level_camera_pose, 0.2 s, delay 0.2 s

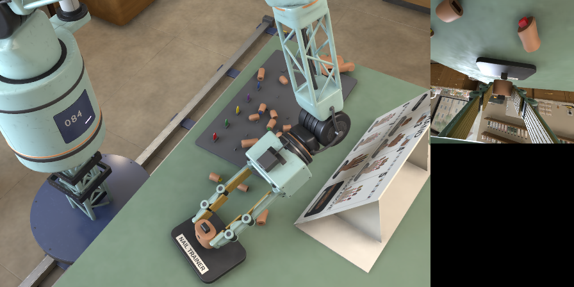R -48 895 487, -75 41 -52, 58 1 -82, 55. Base. Camera 968, -4 78 63, 100 5 0
R488724372425541448558501418055 B500500500

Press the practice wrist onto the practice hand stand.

R488727372425541448558501418046
